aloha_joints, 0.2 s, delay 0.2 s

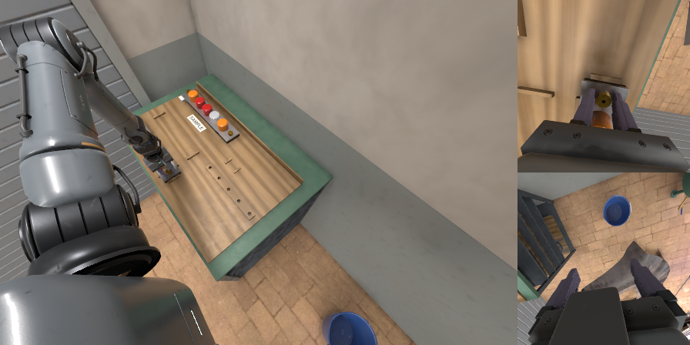R joints -36 132 16 130 -49 9 153, 363 -337 267, 0 0 -100, 0 -100 0, 94. L joints -27 108 -61 99 -1 6 -165, 105 647 55, 0 0 -100, -99 -11 0, 33. Torso joints 596. Base. Head 55 61. Camera 197 54 831, 27 40 -87, 82 -57 0
[-0.471, 1.879, -1.058, 1.733, -0.021, 0.111, -2.881, 0.35, -0.620, 2.297, 0.286, 2.273, -0.861, 0.165, 2.668, 1.00, 0.596, 0.000, 0.000, 0.000, 0.968, 1.065]

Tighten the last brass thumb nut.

[-0.355, 1.861, -1.129, 1.732, -0.072, 0.111, -2.237, 0.35, -0.620, 2.296, 0.286, 2.273, -0.861, 0.165, 2.668, 1.00, 0.595, 0.000, 0.000, 0.000, 0.968, 1.065]
